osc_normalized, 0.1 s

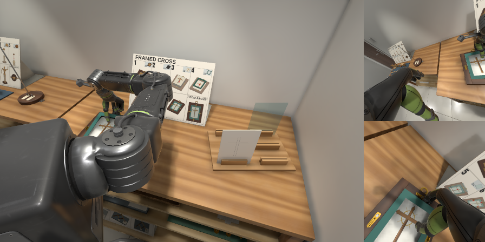R 582 -149 48, -29 18 -94, 80 -49 -34, 46, tips 15 16 124, 23 78 125, 6 77 125, -10 40 66, -21 39 60. L 447 172 312, 0 0 -100, -100 0 0, 96, tips 15 12 123, 21 -106 124, 4 -106 125, -13 -107 122, -28 -104 102. Base. Camera -202 -248 630, 72 -24 -65, -31 -95 0

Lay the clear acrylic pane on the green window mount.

[0.028, -0.013, -0.007, 0.000, 0.000, 0.000, 0.04, 0.000, 0.000, 0.000, 0.000, 0.000, 0.000, 0.000, 0.000, 0.000, 0.000, 0.000, 0.000, 0.000, 0.000, 0.000, 0.000, 0.000, 0.000, 0.000, 0.000, 0.000, -1.00, 0.000, 0.000, 0.000, 0.000, 0.000, 0.000, 0.000, 0.000, 0.000, 0.000, 0.000, 0.000, 0.000, 0.000, 0.000, 0.000, 0.000, 0.000]
